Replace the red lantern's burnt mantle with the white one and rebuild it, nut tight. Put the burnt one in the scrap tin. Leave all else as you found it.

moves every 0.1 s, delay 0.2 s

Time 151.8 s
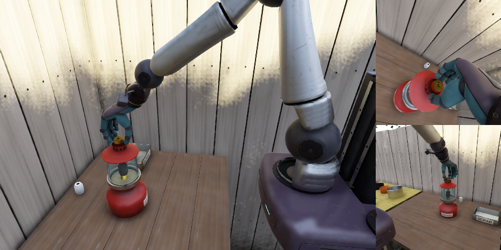C527 R447589400500600499407501536038t515520624i521574625m504574625r487574621l473576609e543485375

R499498501501547500500
R499498502502555500500
R499498502502562500500
R499498502502565500500
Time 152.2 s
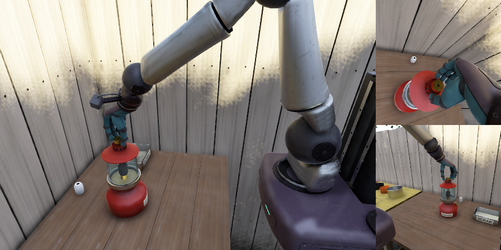C527 R447589400500600498437501577038t515520624i521574625m504574625r487574621l473576609e536487360

R500498502501566499500
R501499502501566499500
R502500501500566499500
R502500501500566499500
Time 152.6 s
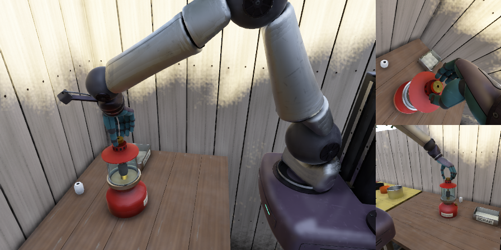C527 R446588401499600500509500600038t515520624i521574625m504574625r487574621l473576609e521498350

R502500501499566499500
R502500502499565499500
R503500502499556499500
R503500502499543499500t500503500i500497500m500496500r500497500l500496500
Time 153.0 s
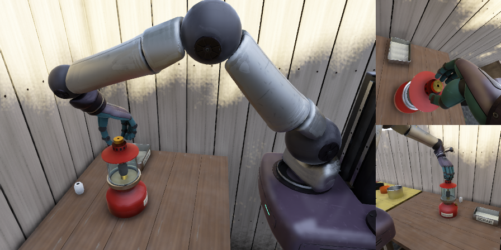C527 R446588402499600501577500564038t515520624i521574625m504574625r487574621l473576609e505513354

R503500501499528499500t500512500i500489500m500488500r500489500l500488500
R502500500499516499500i500489500r500489500
R502499500499508500500t500504499i500499499m500500499r500496500l500497500
R501500500499504500500t501511496i500497498m501499498
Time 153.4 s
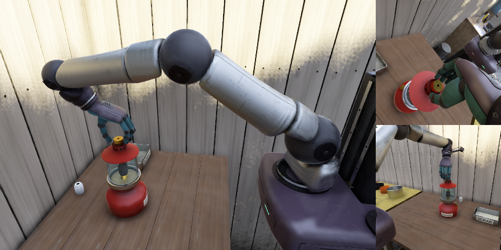C527 R446588402500600501598500520026t515527624i521567625m504568626r487567621l472568609e499520360

R501500500500494500500t502522492i499491497m501495497
R501499500500480500500t503525490i499487496m500492497
R501498499500463500500t503525491i499485496m500489497r500499500l500499500
R501498499500449500500t502525491r500497500l500497500
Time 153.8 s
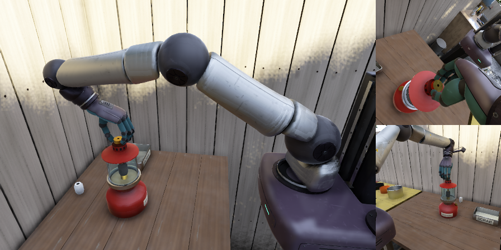C527 R446588402500600500598500519022t516531623i521567625m504568625r487566621l472568609e500519360

R501498499500440500500i500484495r500496500l500496500
R501499499500436500500e540458479
R501499499501434500500t500525490
R501499499501434500500
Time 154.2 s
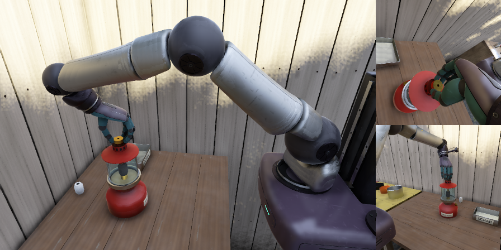C527 R446588401500600500570500571021t517531623i521566625m503567625r487562621l472564609e510508351

R502499499501435500500
R502499499500436500500
R502499499500436501500
R502499500500436501500
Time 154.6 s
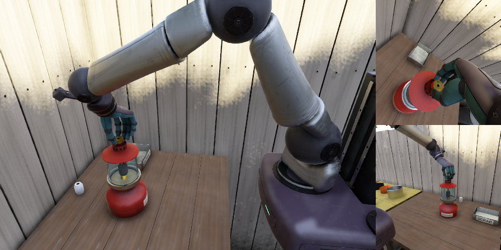C527 R446588401501600500499500600021t516530623i522566625m503567625r487562621l472563609e526494351

R503499500500442501500
R502499501500450501500
R502499501499457501500
R502499501499461501500
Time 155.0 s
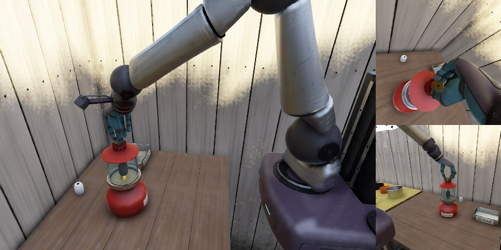C527 R447588400501600500432500573021t516531623i522566625m503567625r487562621l472563609e538486362

R502499501500462501500e516499547
R502499501500463500500
R502499501500463500500e513506549
R502499502500461500500
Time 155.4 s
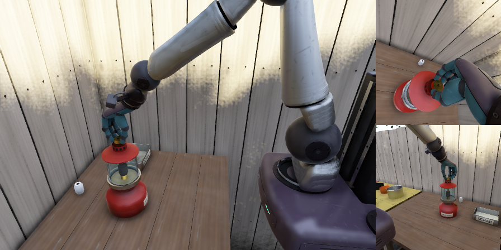C527 R447588400501600500404500529021t515531623i522566625m503567625r487562621l472563609e544485378

R501499501500458501500e510515558
R501499502499456501500
R501499502499449501500
R501498502499442500500
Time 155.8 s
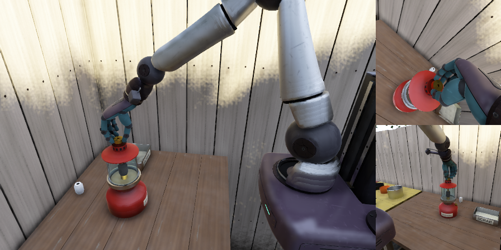C527 R448588401501600501402501481021t516531623i522566625m503567625r487562621l472563609e547489397

R501498502499437500500
R501499502499435500500
R501499502499435500500
R500499502500435500500
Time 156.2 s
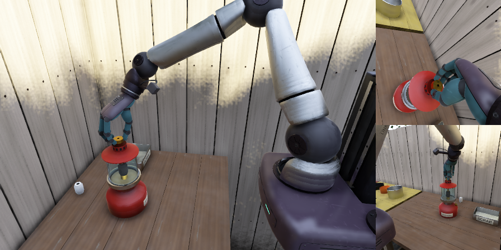C527 R448588401500600501431500428021t516530624i522566625m503567625r487562621l472563609e543503418

R500499502500435499500
R500499502500439499500
R500499501500457499500
R501499500501477499500
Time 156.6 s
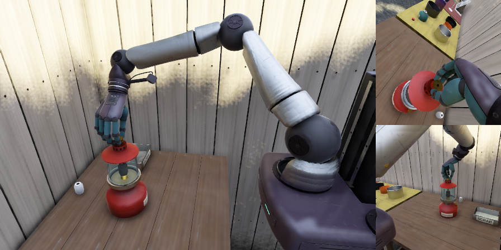C527 R448588402499600500501500400021t516531623i522566625m503567626r487562621l472563609e528519422

hold
hold
hold
R501499500500500499500
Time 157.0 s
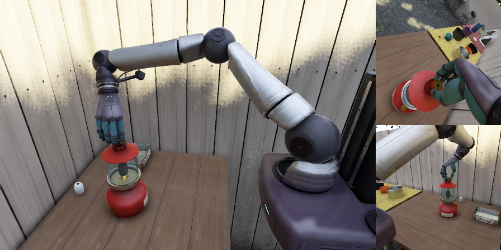C527 R447588402499600500530500404021t516531623i522566625m503567626r487562621l472563609e523522421

hold
R501499500500488500500m501489495
R500499500501467500500
R500499500501455500500
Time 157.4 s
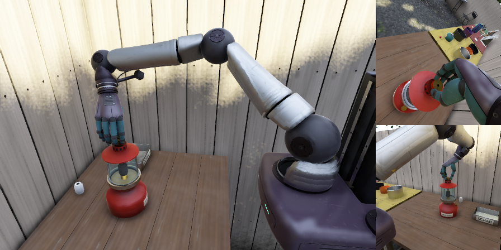C527 R448588402500600499533499406021t515531623i522566625m503567626r487562621l472563609e521523420

R500499500501457499500
R501499500500470499500
R501499500500484499500
hold
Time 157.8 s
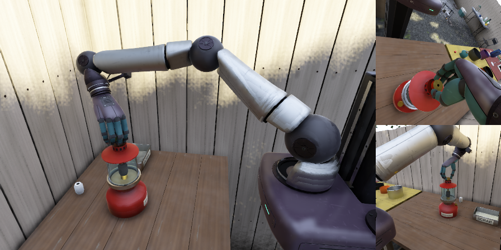C527 R447588402500600500570500429021t515531623i522566625m503567625r487562621l472563609e512528414

hold
hold
hold
hold
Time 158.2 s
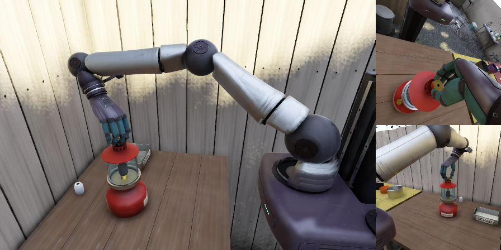C527 R447588402501600500576499435021t515531623i522566625m503567625r487562621l472563609e510529413

R502498499
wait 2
R502498499500504501500t501519494i499488497m501492498
R502498499500511501500t500507498i499496499m500497499
R503499499500529501500t500499500i500501500m500501500r500501500l500501500
R503499499500547500500t501497500i500503500m500503500r500504500l500504500
R503499499500559500500t501496500i500505500m500505500r500506500l500506500
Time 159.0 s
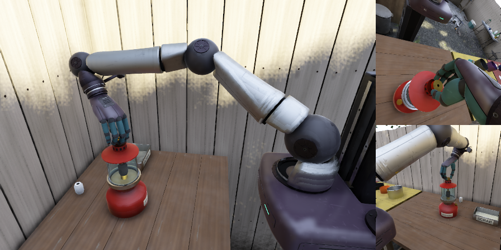C527 R447588402500600500571500429023t514529624i522566625m503568625r487562621l472563609e513527415

R503498498499564500500t501492500i500508500m500506500r500511500l500511500
R502498498499566501500i500506500m500503500
R502499498499567501500i499501501
R501499498499567500500t500499501
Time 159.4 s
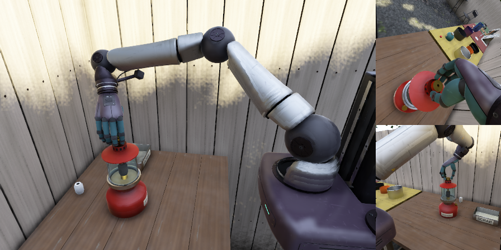C527 R448588402500600501510500401035t515523624i522573625m503574625r487571621l472573609e529516422

R501500498499566500500
R501500498500566501500
R501500498501565501500
R501500499501560501500
